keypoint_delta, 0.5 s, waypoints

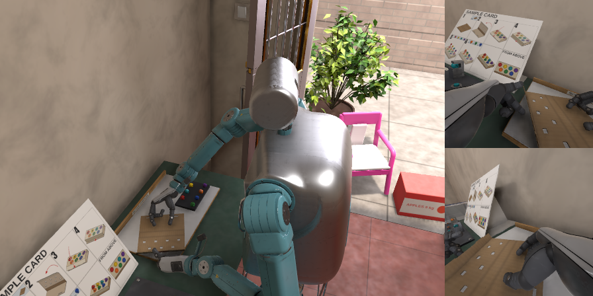R -218 1092 1049, 8 64 -77, -99 -1 -10, 28, tips 17 17 124, 16 76 125, 6 44 74. L -181 1092 888, -29 57 77, 93 1 35, 0, tips 52 -87 90, 16 -56 127, 6 -44 74. Base. Camera 1117, 1 58 82, 100 -1 0

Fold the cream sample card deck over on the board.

R501504499505501501496501501t496500501i498503501m500500500 L502501504502499499502500500t479540490i496503498m500500501 B500500500
